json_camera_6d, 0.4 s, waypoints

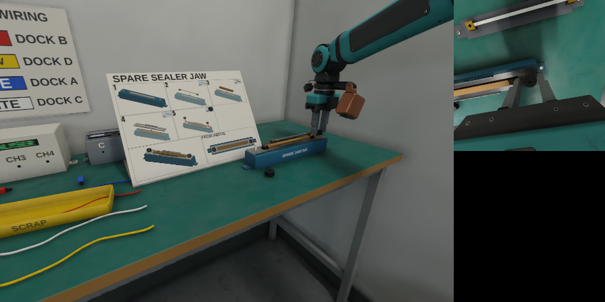R 318 -75 730, 2 93 37, 86 -20 46, 34. Camera 278, -1 -93 -37
{"arm": {"position": [0.318, -0.075, 0.730], "rotation": [-0.503, -0.315, 0.805, 0.864, -0.200, 0.462], "gripper": 0.034}}

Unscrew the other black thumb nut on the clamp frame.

{"arm": {"position": [0.318, -0.076, 0.731], "rotation": [-0.651, -0.273, 0.708, 0.759, -0.253, 0.600], "gripper": 0.020}}
